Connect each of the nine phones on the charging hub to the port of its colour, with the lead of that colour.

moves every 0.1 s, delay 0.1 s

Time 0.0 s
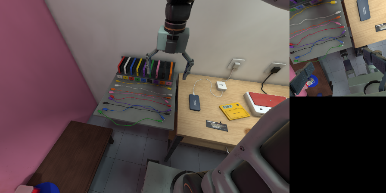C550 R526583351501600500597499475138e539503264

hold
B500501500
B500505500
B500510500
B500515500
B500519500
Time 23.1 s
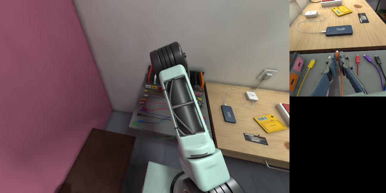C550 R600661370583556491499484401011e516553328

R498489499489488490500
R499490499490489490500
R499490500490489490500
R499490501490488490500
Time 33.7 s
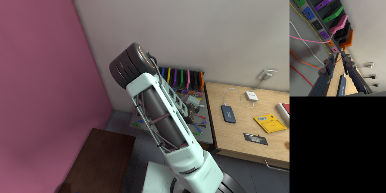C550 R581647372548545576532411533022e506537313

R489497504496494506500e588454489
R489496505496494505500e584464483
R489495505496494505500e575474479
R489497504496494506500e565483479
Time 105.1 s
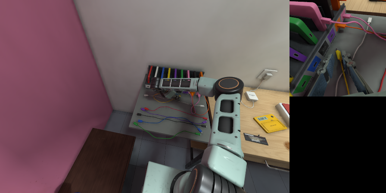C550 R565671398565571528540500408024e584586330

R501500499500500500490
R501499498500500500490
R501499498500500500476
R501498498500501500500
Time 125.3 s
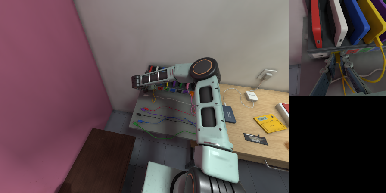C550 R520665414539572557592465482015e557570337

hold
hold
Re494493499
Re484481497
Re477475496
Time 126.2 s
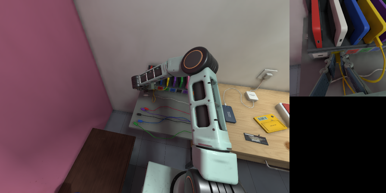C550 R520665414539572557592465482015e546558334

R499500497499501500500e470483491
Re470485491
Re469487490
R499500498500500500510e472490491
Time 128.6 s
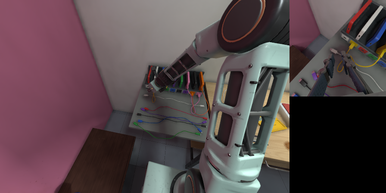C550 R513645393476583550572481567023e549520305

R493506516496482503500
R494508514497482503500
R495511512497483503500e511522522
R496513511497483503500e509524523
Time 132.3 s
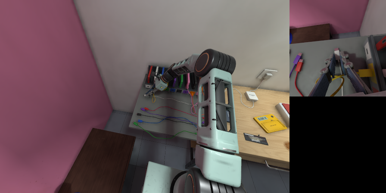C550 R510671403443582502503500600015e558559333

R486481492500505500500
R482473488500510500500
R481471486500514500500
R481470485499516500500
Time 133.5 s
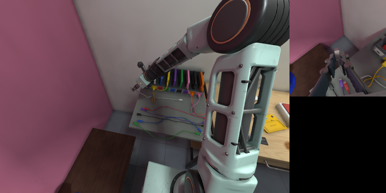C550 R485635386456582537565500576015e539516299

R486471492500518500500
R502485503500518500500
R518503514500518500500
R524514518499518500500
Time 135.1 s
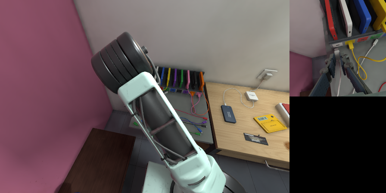C550 R507657407512581557598499481015e489541305

R502519511
R501508507500500500500
hold
hold
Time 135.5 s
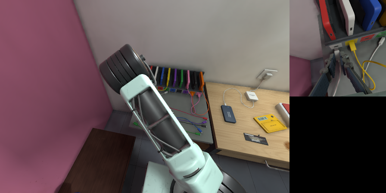C550 R508664411512582557598500479015e490545309

hold
hold
hold
hold
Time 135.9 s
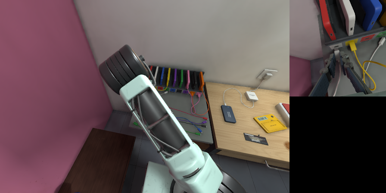C550 R508664411512581557598500479015e490545309

hold
hold
hold
hold
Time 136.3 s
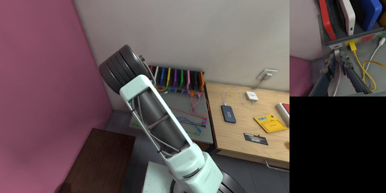C550 R508664411512581557598500479015e490545309

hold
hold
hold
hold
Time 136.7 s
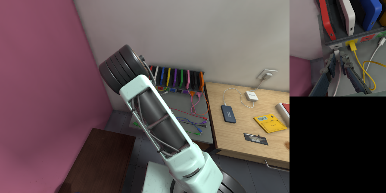C550 R508664411512581557598500479015e490545309

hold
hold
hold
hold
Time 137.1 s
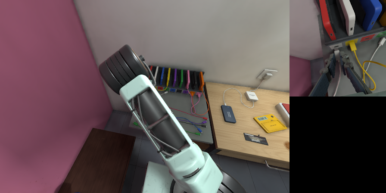C550 R508664411512581557598500479015e490545309

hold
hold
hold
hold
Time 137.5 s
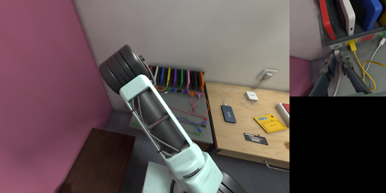C550 R508664411512581557598500479015e490545309

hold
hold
R499495490
R497488479
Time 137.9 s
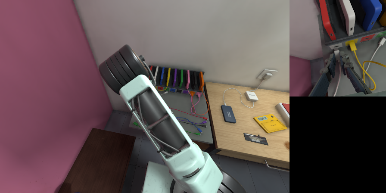C550 R508664411512581557598500479015e490545309

R497481469500498502500
R500479463499496503500
R503479462498493505500
R503478464497490507500
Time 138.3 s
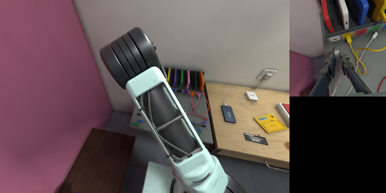C550 R507656397507582557599503484015e504527301

R504478468497489508500
R504480472498490507500
R503482474498490507500
R504483475498491506500
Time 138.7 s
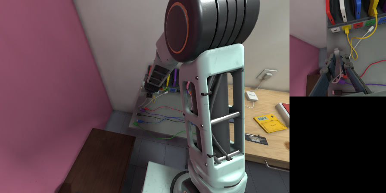C550 R508647383490583555599513498015e532515296

R506485477498492506500
R505488478498492506500
R506489479498492505500
R507489479499493505500
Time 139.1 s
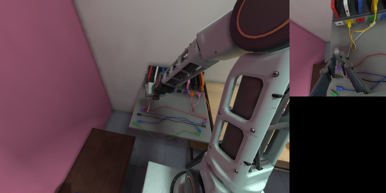C550 R510641373478583552598520509015e547511291

R508490480498493506500
R510491480498493506500
R511492480499493505500
R511493479499493505500
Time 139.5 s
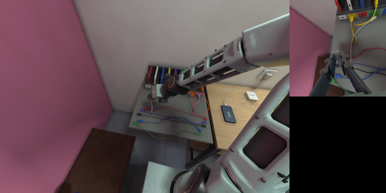C550 R513636364467582547594528519015e565511283

R516493476498491507500
R522493472498490508500
R526493469499489507500
R530494466501488504500
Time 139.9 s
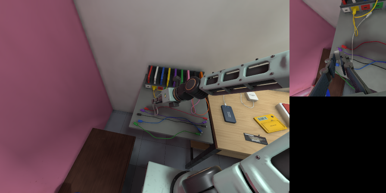C550 R521632351452578539587538532015e592519267

R535495463503487500500
R538496463506487495500
R539497466507488492500
R541498470507488491500
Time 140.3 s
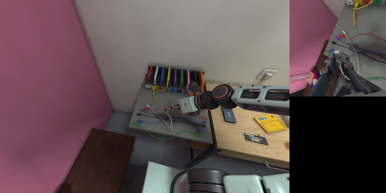C550 R535630337447577535581534548015e601524249

R545499472508488490500
R546500476508488490500
R546500479508488491500
R542500482507489492500
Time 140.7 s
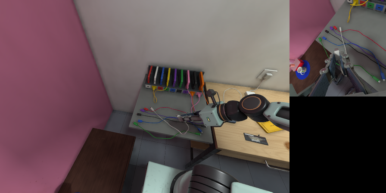C550 R554629325452580536574515566015e601529225

R536501484506492493500
R528501489504494494500e496506483
R518501493502496496500e497502491
R509501497
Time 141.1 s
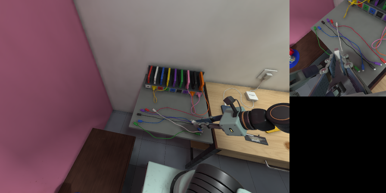C550 R569629318455581538565501576015e601537212

hold
hold
hold
hold
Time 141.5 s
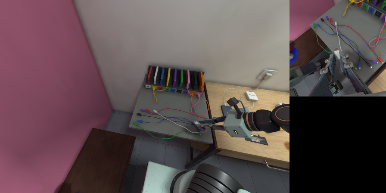C550 R572629317456581537564500577015e601537211

hold
hold
hold
hold
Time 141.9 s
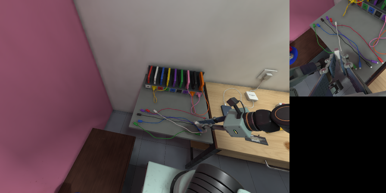C550 R572629317456581538564500577015e601537211

hold
hold
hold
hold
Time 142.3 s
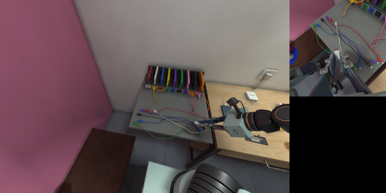C550 R572629317456581538564500577015e601537211

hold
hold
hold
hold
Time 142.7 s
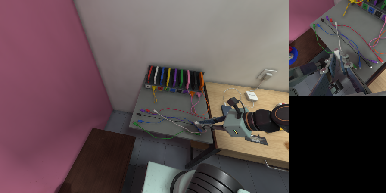C550 R572629317456581538564500577015e601537211

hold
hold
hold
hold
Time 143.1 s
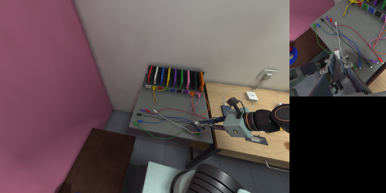C550 R572629317456581538564500577015e601537211

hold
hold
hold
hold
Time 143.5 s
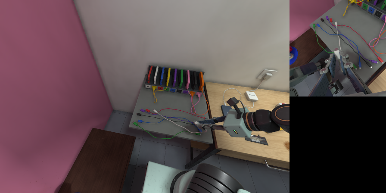C550 R572629317456581538564500577015e601537211

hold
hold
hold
R494494506
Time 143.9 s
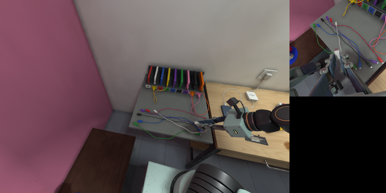C550 R572629317456581538564500577015e601537211

R488488512
R483483517
R480480521
R478477524
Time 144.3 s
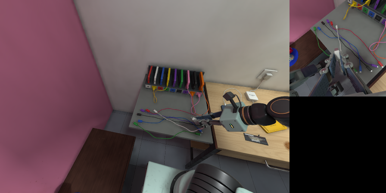C550 R566624323456582537564500577015e600532218

R475474527
R473472529
R471470530
R472470530
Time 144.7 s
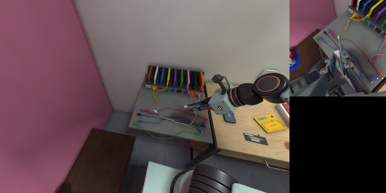C550 R556614334456582537564500577015e598526226

R474469530
R476467529
R478465528
R481463528
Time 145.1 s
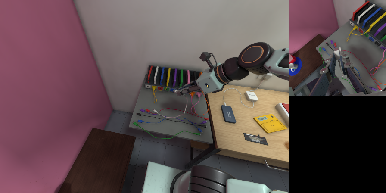C550 R545600347456582537564500577015e594519238

R485461528e485489521
R489459527e485490521
R492459527e487492521
R501462529
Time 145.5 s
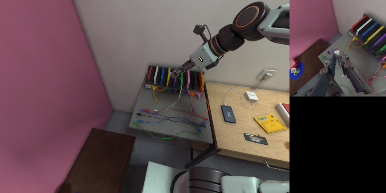C550 R538582359456582537564500577015e587514248

R511466532
R522475533
R531485532
R534494526
